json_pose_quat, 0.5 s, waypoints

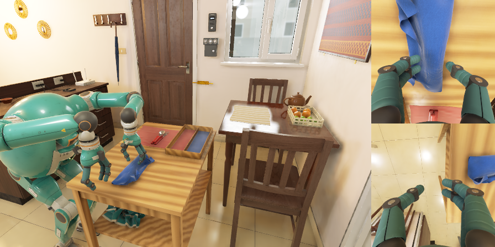R 576 -281 879, -1 0 -100, 1 100 0, 35, tips 0 -27 146, 12 25 146, -12 25 146. L 557 -15 802, 1 0 -100, -100 1 -1, 50, tips 0 34 145, 12 -33 146, -12 -33 146. Base. Camera 1064 -749 1356, -28 88 -39, 95 30 -1
{"right": {"position": [0.576, -0.281, 0.879], "rotation": [0.003, -0.004, -1.000, 0.001], "gripper": 0.035, "thumb": [0.000, -0.027, 0.146], "index": [0.012, 0.025, 0.146], "middle": [-0.012, 0.025, 0.146]}, "left": {"position": [0.557, -0.015, 0.802], "rotation": [0.001, -0.704, 0.710, -0.004], "gripper": 0.050, "thumb": [0.000, 0.034, 0.145], "index": [0.012, -0.033, 0.146], "middle": [-0.012, -0.033, 0.146]}, "base": [0.000, 0.000, 0.000]}

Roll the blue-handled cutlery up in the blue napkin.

{"right": {"index": [0.012, 0.026, 0.147], "middle": [-0.012, 0.026, 0.147]}, "left": {"position": [0.549, -0.015, 0.803], "rotation": [0.000, -0.705, 0.710, -0.003], "thumb": [0.000, 0.034, 0.146], "index": [0.012, -0.033, 0.147], "middle": [-0.012, -0.033, 0.147]}}
